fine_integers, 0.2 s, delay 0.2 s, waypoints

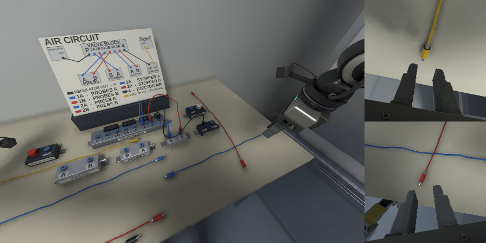R 370 -248 194, 19 18 -97, 71 -71 0, 24. L 287 640 73, -21 46 -86, -91 -41 0, 24. Base. Head 0 45. Camera 121 0 476, 71 0 -71, 0 -100 0
36995,-24752,19359,-27916,-11566,-3732,2361,28713,63971,7320,-23348,15164,6398,2371,0,0,0,10,7861

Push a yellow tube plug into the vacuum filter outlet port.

37003,-24745,19348,-27851,-11580,-3837,2361,28143,65497,4905,-20732,15741,7760,2371,-2,1,-2,18,7856
